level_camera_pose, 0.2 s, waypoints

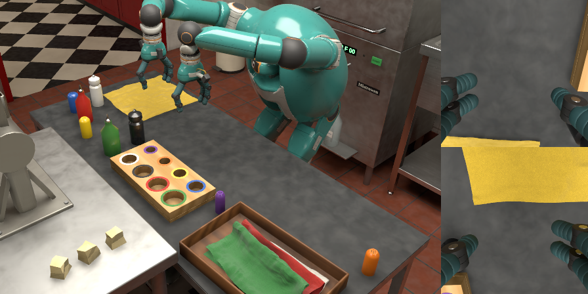R -222 755 1475, 0 100 0, 76 0 65, 72, tips 0 -45 145, 12 44 146, -12 44 146. L -89 752 1314, -1 100 0, -77 -1 -64, 72, tips 0 45 145, 12 -44 146, -12 -44 147. Base. Camera 902, 0 57 82, 100 0 0
R444689619500600500576500565072t500500500i500500500m500500500 L478688579499600500423499436072t500500500i500500500m500500500 B500500500

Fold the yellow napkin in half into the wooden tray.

L478688578499600500423499436073 B486439499
